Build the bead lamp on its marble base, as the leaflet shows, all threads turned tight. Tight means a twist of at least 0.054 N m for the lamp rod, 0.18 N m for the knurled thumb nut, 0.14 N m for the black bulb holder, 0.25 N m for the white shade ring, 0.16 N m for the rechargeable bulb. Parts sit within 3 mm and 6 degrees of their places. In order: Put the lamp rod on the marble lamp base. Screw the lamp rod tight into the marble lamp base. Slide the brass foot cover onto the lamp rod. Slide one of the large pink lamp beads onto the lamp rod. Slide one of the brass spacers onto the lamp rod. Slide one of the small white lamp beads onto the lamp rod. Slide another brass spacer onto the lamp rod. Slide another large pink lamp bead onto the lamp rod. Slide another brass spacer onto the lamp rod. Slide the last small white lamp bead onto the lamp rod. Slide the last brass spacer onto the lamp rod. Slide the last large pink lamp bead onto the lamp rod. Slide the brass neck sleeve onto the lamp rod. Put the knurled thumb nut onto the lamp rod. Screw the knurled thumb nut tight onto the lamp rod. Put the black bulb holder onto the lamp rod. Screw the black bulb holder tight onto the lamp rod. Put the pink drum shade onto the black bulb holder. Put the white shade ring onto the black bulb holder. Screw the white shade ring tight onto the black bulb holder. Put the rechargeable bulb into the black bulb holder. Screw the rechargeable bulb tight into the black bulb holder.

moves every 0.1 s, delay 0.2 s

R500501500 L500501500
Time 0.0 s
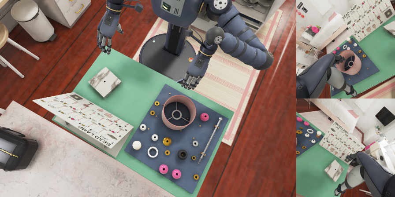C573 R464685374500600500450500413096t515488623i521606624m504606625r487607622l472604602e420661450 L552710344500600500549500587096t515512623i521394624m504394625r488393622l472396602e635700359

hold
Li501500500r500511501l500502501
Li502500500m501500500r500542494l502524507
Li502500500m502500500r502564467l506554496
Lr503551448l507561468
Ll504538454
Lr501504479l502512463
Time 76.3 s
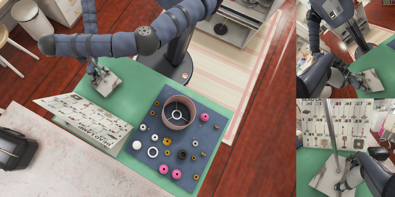C573 R433760361544581462436499423057t521497625i517595626m506543572r490541564l479539558e423688470 L437683358499600500451500413018t514476624i516430626m506456574r490460566l479460558e499634338

L499502498
L499502498
Lt500503501i499495501e499495501
Lt500514503i499483502
Lt500527501i499471499
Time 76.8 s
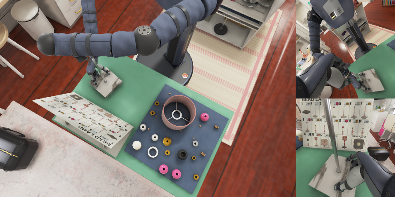C573 R433760361544581462436499423057t521497625i517595626m506543572r490541564l479539558e423688470 L437683357500600500451500413017t514476624i516430626m506456574r490460566l478461560e498633339

Lt501531498i501471496
Lt501523496i501481495
Li501491497
Lt500505499i500497499
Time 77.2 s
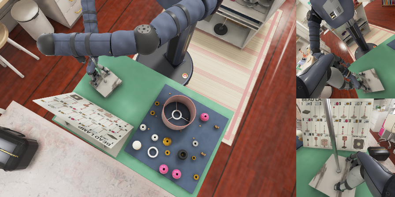C573 R433760361544581462436499423057t521497625i518595626m506543572r490541564l479539558e423688470 L437683357500600500451500413055t514500626i515403626m506456575r490460566l478461560e498632339

hold
hold
hold
hold
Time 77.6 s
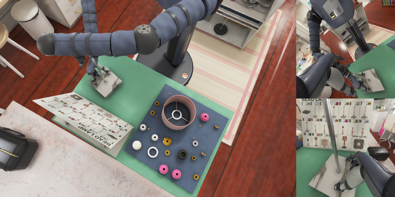C573 R433760361544581462436499423057t521497625i518595626m506543572r490541564l479539558e423688470 L437683357500600500451500413073t515513623i515394623m506456575r490460566l478461560e498632339

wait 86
L499502498500479500500t500498501i500506502
L499502497500458500500t500489501i500517500e534494469
L500501496501449500500t500489501i500517497
L501501496501448501500t500487501i500513493e546487469
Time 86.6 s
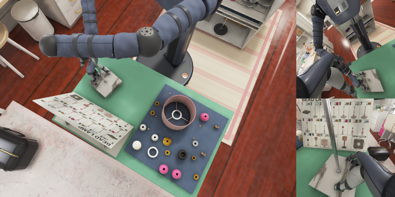C573 R433760361544581462436499423057t521498625i518595626m506543572r490541564l479539558e424688470 L437683358500600499469499405070t515512623i515397624m506456575r490460566l478461560e501632336

L500502498501448501500i501513484e547481475
R501511502 L500502498501448500500i501511487
R501506502 L500501498501449500500t500499498i501510491
R500500501 L500501499501451501500t500495493i500502497e528460500
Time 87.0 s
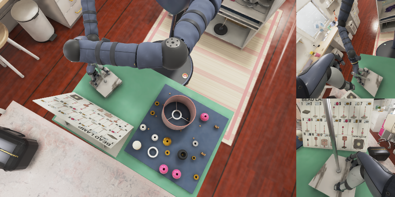C573 R433760361544581462436499423057t521497625i518595626m506543572r490541564l479539558e423688470 L438683357501600499542499409043t515496626i516421613m506456575r490460566l478461560e519627324

R498495502t495500500i498499500 L500501500500456501500t501490486i500503499
R495492504r500500499l500500499 L501500502500461501500t501489483
R494490504t499498500i499501500m500500503r500500502l500500501 L501500503500464501500t500490487e493438539
R492493506 L501500501500471501500t499498499i500501500
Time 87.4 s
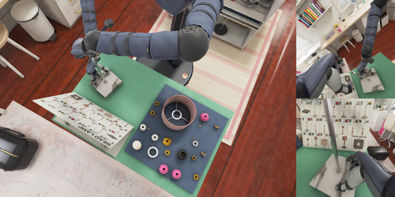C573 R433759361544582463436500423057t516498625i515596626m506543572r490541564l479539558e423687470 L438684356501600500590499457032t516488616i516426607m506456575r490460566l478461560e530612323

R492497508i500501499 L501501499500477500500t499497502i501506498m500500498r500500498l501500499e487458541
R490499508 L501502499500479499500t501496499i500501500m500501500r499500500l501500500e491477527
R490499507 L501502500500480500500t501495496i500502499m500500499r500500499l500500499e494487516
R489499508i500501500 L501502500500480500500t501489494i501507497m500500497r500500497l500499498e496492511
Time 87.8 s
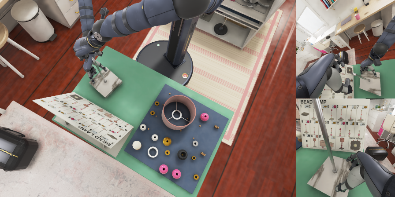C573 R430756364544582463436500423059t515496625i515596626m506543575r490541566l478539559e420684473 L438683356500600500600500496024t515482610i517430607m506456574r490460565l479461559e526590339

R483497514 L503506500503481501500t500500499i499498501m500500501r500500501l500500501e499501499
R476496520 L506514500506481502500i499496502l500500501e505516481
R476496519 L509525498509476504500m500500502r500500502e508536463
R483497514 L512536496511470506500e508555454
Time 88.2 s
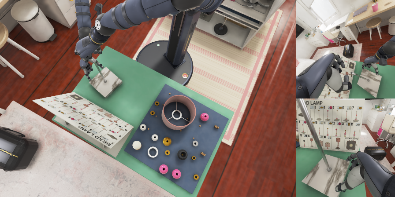C573 R423754369544582463436500423060t515496625i515597625m506543575r490541566l478539559e418680476 L439685357499600503597500524016t516475605i517432606m506457573r490460565l479461559e524588343

R491499507 L511548496512467509500e505574453
L509558497510467511500e497579465
L508563499509468512500e488573482
L507564501508469512500e486567492
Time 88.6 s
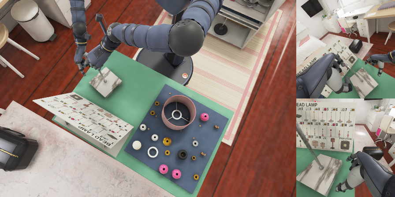C573 R417753374544582463436500423060t515496625i515597625m506543575r490541566l478539559e414672478 L443701356485598515578502563021t516479606i517428608m506456574r490460566l478461559e527610326

Re499498501 L507563502508470512500e489573498
L507561501507471512500e500583501
L506555500506476509500e508579506
L506549500504482506500e511566510
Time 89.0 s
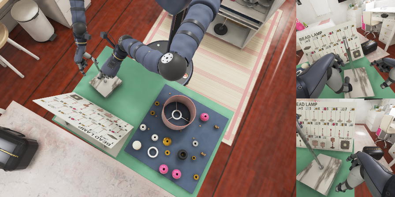C573 R417753375544582463436500423060t515496625i515597625m506543575r490541566l478539559e414672478 L445727356462591515542503591022t516479606i517428608m506456574r490460566l478461559e522642321

L503542500502489504500e513552511
L501538501501495503500e514543511
L500533500e513534510
L500528500e510526509
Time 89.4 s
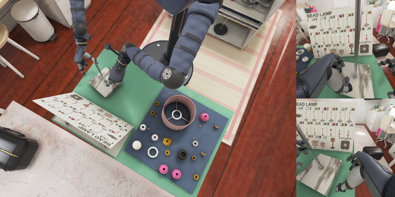C573 R417753374544582463436500423060t515496625i515597625m506543575r490541566l478539559e414672478 L447747355451587509519500598022t516479606i517428608m506456574r490460566l478461559e526671324

L495520501500500500500e502517509
L488514503
L483510504
L482510504
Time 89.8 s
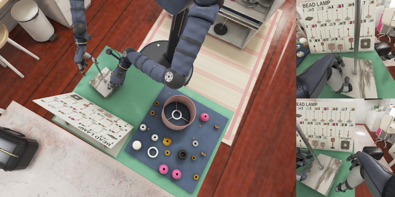C573 R417753374544582463436500423060t515496625i515597625m506543575r490541566l478539559e414672478 L445757355451587509519500598022t516479606i517428608m506456574r490460566l478461559e529684329

L484509504
L487508503
L492508501
L497508501
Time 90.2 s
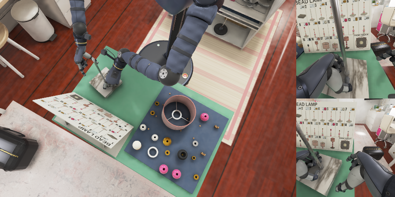C573 R417753374544582463436500423060t515496625i515597625m506543575r490541566l478539559e414672478 L437761357451587509519500598022t516479606i517428608m506456574r490460566l478461559e523687334

L500506500
hold
L500501500
hold
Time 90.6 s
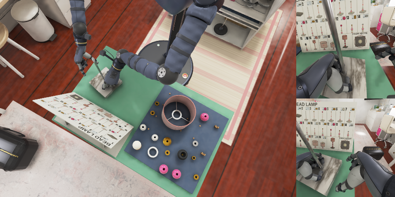C573 R417753374544582463436500423060t515496625i515597625m506543575r490541566l478539559e414672478 L437763357451587509519500598022t516479606i517428608m506456574r490460566l478461559e523688335

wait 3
L501500501
R500502500
hold
L501501500
hold
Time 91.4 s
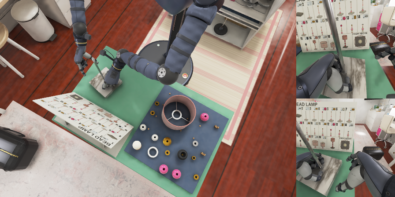C573 R417753374544582463436500423060t515496625i515597625m506543575r490541566l478539559e414672478 L437763358451587509519500598022t516479606i517428608m506456574r490460566l478461559e523688335

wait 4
L500502500t501495500i501505500
L501503500
L501503500i501505500
Lt500498500i500505500
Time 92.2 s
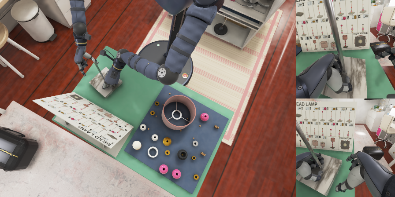C573 R417753374544582463436500423060t515496625i515597625m506543575r490541566l478539559e414672478 L437763358451587509519500598018t517477606i517430608m506456574r490460566l478461559e523688335

L500502500i500505500
Lt500498500i501505500
Lt500497500i501505500
Lt500496500i500503500
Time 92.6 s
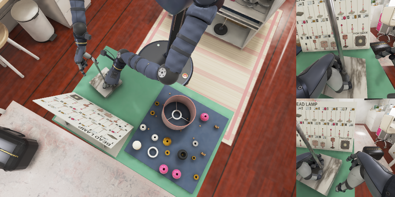C573 R417753374544582463436500423060t515496625i515597625m506543575r490541566l478539559e414672478 L437763358451587509519500598012t518474606i518436608m507456574r490460566l478461559e523688335

Lt500496500i499500500
Lt500496500
Lt500496500i500499500
L500502500500501500500t500496500
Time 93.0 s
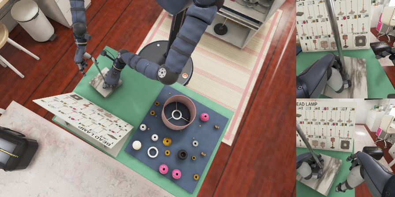C573 R417753374544582463436500423060t515496625i515597625m506543575r490541566l478539559e414672478 L437763358451587509519500598006t518469606i518438608m507456574r490460566l478461559e523688335

L500502500500507500500e501492493
L500502499500513500500t500499499i501503499
L500502499500516500500t500496497i501508497m500500497r500500497l501500498
L500502499500516500500t500491495i502512495
L500501500501517500500t500490495i502511495m500500497r500500497l501499497
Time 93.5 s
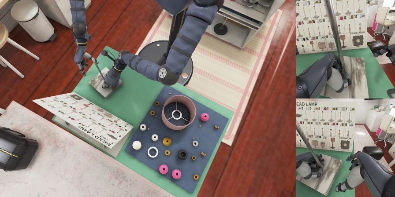C573 R417753374544582463436500423060t515496625i515597625m506543575r490541566l478539559e414672478 L437764358452587515531500595005t519467607i518438608m507456574r490460566l478461559e525685332

L500501501501517500500t499489494i502511495m500500497r500500497e506487489
L500501501500517500500m500500497r500500497l501500498
L500501501500516500500m500500497r500500497l500500498
L500501501500510500500m500500497r500500497l500500498
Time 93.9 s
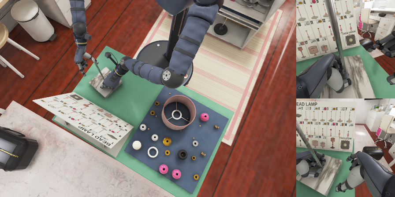C573 R417753374544582463436500423060t515496625i515597625m506543575r490541566l478539559e414672478 L437764358457587525550500587005t519467606i518438607m507456570r490460562l479460556e527682329

hold
Lm500500497r500499497l500499498
hold
L500501502501502500500
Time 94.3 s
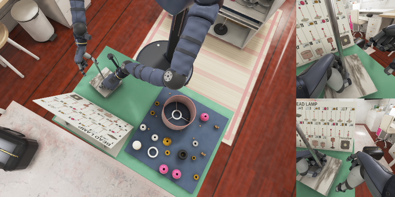C573 R417753374544582463436500423060t515496625i515597625m506543575r490541566l478539559e414672478 L438764358461587530562501578005t520467607i518438608m507456566r490460559l479460554e529680327

L499502502501509500500m500499498r499499499l500499498
L499502502501516500500e499487494
L499501502501519500500
L500501502500520500500r500499499
L501501499500520500500
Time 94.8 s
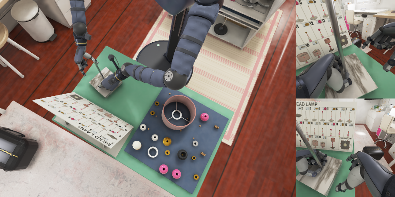C573 R417753374544582463436500423060t515496625i515597625m506543575r490541566l478539559e414672478 L438764358464587535571500571005t521467607i518438607m507455563r490458557l478459551e529677326

L502501498500519500500
L502501498500512500500
hold
Lt498490494i502512494r500499500
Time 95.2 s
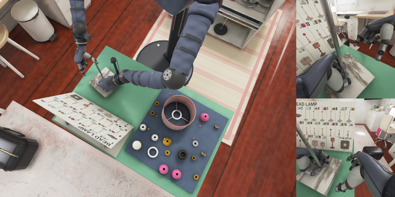C573 R417753375544582463436500423060t515496625i515597625m506543575r490541566l478539559e414672478 L437764359476587544588500548003t519465606i518439607m507455563r490458556l478458551e527673324

hold
Lt498493496i502509496
Lt499497499i500503499r500501500
Lt500501500i500499500
L502501498500499500500t500502500i500498500
Lt500504500i500497500
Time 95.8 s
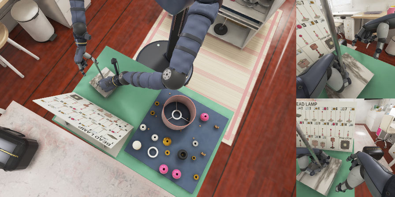C573 R417753374544582463436500423060t515496625i515597625m506543575r490541566l478539559e414672478 L438763359478587545590500544004t520466607i518439608m507455563r490458556l478458551e527673324

L500501498t500505500i500496500
L500500498t498512500i498488499m500501505r500500503l500501504
L503494492t498511501i498487499m500502507r500501504l500501503
L507488485t497509501i498492500m500502507r500501507l501502506
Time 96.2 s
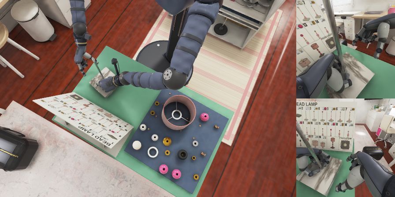C573 R417753374544582463436500423060t515496625i515597625m506543575r490541566l478539559e414672478 L438763359477587545589500545010t520470607i518434608m507455563r490458556l478458551e528673324

L511483478t498503499i500499500m500500506l500500503
L513480475r500501505l500500503
L511482478m500499503r500500502l500500502
L508487484r500500502
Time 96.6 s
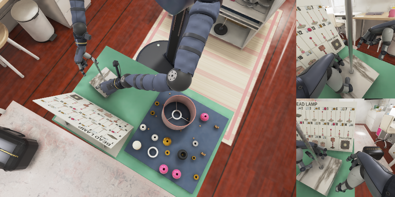C573 R417753374544582463436500423060t515496625i515597625m506543575r490541566l478539559e414672478 L442756350477587544589501545024t517480606i516425607m507457573r490459564l478460557e533665319

L504494491
Ll500500501
hold
hold
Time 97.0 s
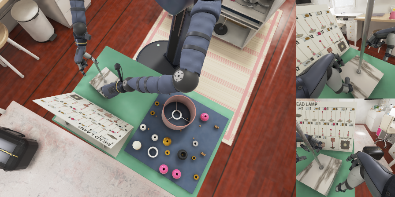C573 R417753374544582463436500423060t515496625i515597625m506543575r490541566l478539559e414672478 L444752346477587545589500545024t517480606i516425607m507456574r490459566l478460558e536661317

Ll501501501
hold
Le506501499
Le510506499
Le510509500
L500501500e510509500
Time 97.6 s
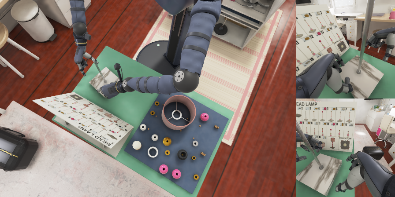C573 R417753374544582463436500423060t515496625i515597625m506543575r490541566l478539559e414672478 L444753346477587544589500545024t516480606i516425607m507456574r490459566l479461560e537663317

Le511509500
Le511512501
Le512513502
Le513515503
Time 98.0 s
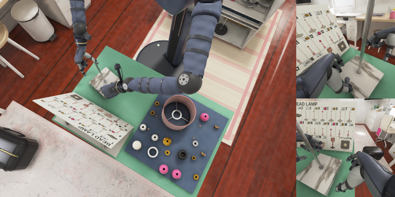C573 R417753374544582463436500423060t515496625i515597625m506543575r490541566l478539559e414672478 L444752346477587545589500545024t516480606i516425607m507456574r490459566l479461560e540667318

Le514517504
L500501500e514520506
Le514521507
hold
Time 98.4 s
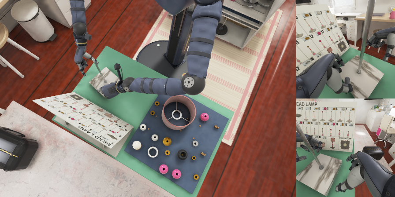C573 R417753374544582463436500423060t515496625i515597625m506543575r490541566l478539559e414672478 L444752346477587545589500545024t516480606i516425607m507456574r490459566l479461560e545674319

Le505507503
hold
hold
hold
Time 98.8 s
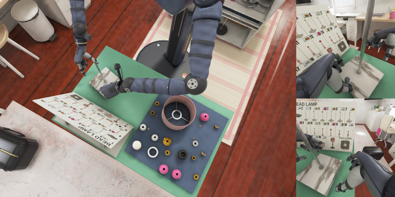C573 R417753374544582463436500423060t515496625i515597625m506543575r490541566l478539559e414672478 L444752346477587545589500545024t516480606i516425607m507456574r490459566l479461560e549680321

L505498490t499505502i499496501
L511495479t499508505i499492506
L518491466499500499500i499493506
L522489458499501499500t499504503
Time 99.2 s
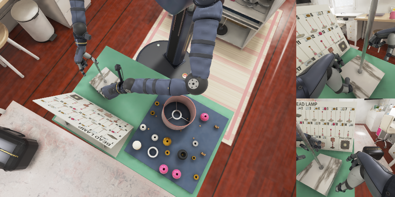C573 R417753374544582463436500423060t515496625i515597625m506543575r490541566l478539559e414672478 L446752343477587544589500545028t516483607i516423608m507456574r490459566l479461560e550679321

L525486452t500502502e520473489
L526486451499501500500
L530488452
L535491453499502499500
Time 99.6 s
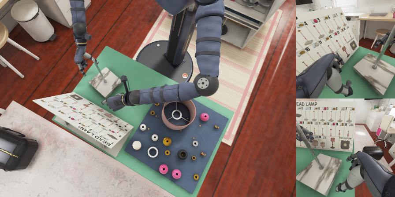C573 R417753374544582463436500423060t515496625i515597625m506543575r490541566l478539559e414672478 L455746325478587543590500544036t515488612i515418613m507456574r490459566l479461560e556668316

L540495456
L543498459499501499500
L547502463498501500500
L550505468498502500500e527495505
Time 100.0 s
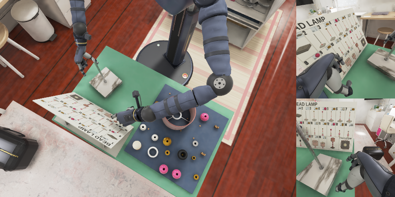C573 R417753374544582463436500423060t515496625i515597625m506543575r490541566l478539559e414672478 L471743305480588543590500543037t516489612i515418613m507456574r490459566l479461560e569668317

L553509472e525494505
L554511474499501499500
L555512475499501499500
L554511476499502499500
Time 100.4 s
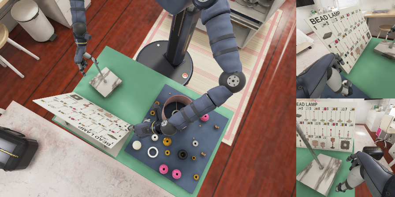C573 R417753374544582463436500423060t515496625i515597625m506543575r490541566l478539559e414672478 L493745291481589541591500541037t516489612i515418613m507456574r490459566l479461560e581667319

L555511476
L554512476499501499500
L549512478
L541512481499501500500e502510505
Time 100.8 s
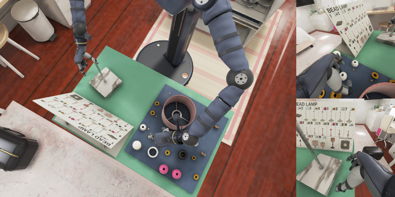C573 R417753374544582463436500423060t515496625i515597625m506543575r490541566l478539559e414672478 L516749281483590540592500540037t516489612i515418613m507456574r490459566l479461560e588667321

L527515488e497515504
L512519496e493516503
L502515499e494511502
Le499505502
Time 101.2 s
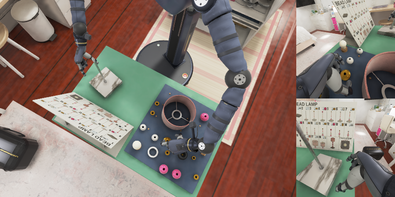C573 R417753374544582463436500423060t515496625i515597625m506543575r490541566l478539559e414672478 L531754274483590539592501539037t516489612i515418613m507456574r490459566l479461560e589671323

hold
hold
hold
hold
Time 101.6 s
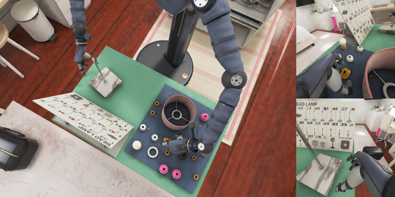C573 R417753374544582463436500423060t515496625i515597625m506543575r490541566l478539559e414672478 L531757274483590539592500539037t516489612i515418613m507456574r490459566l479461560e587675324

L495511496
L491521493
L491525495
L495522496
L498516499
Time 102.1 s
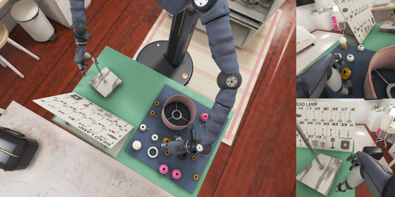C573 R417753374544582463436500423060t515496625i515597625m506543575r490541566l478539559e414672478 L530761273483590539592501539037t516489612i515418613m507456574r490459566l479461560e581679324

L499510500
L500506499
Lt499500501
Li499500500
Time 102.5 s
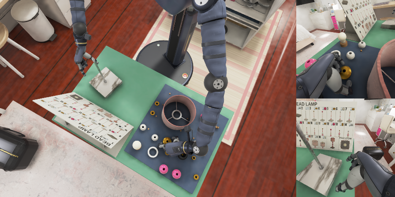C573 R417753374544582463436500423060t515496625i515597625m506543575r490541566l478539559e414672478 L528767272483590539592501539037t516489612i515418613m507456574r490459566l479461560e572685325

Lt498500501
hold
hold
Lt499494495i501505495
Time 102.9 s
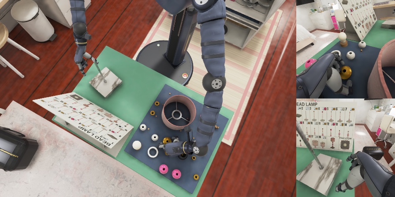C573 R417753375544582463436500423060t515496625i515597625m506543575r490541566l478539559e414672478 L528767272483590539592500539037t517489612i515418613m507456574r490459566l479461560e570685325

hold
L500504500500500500500
Lt500497498i500503499
Lt501495499i500503499
Lt501495499i501506499
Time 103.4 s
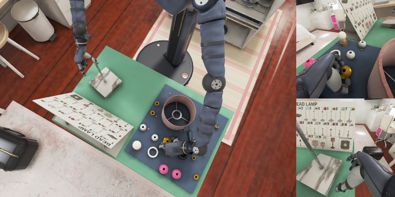C573 R417753374544582463436500423060t515496625i515597625m506543575r490541566l478539559e414672478 L528768272483591539592500539029t516483608i516423608m507457573r490459566l479461560e571685325

Lt501497500i500500499
Lt500499499i500503499l500500499
Lt500497499i501504499m500500498r500500498l500500498
Lm500500497r500500497l500500497
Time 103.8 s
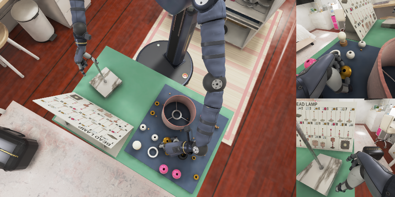C573 R417753374544582463436500423060t515496625i515597625m506543575r490541566l478539559e414672478 L528768272483591539592500539025t516481607i516425608m507456574r490459566l479461560e571685325

Lm500500497
L500500499t500496499i500505499m500500497r500500497l501499498
L500490499t500495499i500506499m500500497r500500497l501499498
L499479500t500494499m500500497l501499498
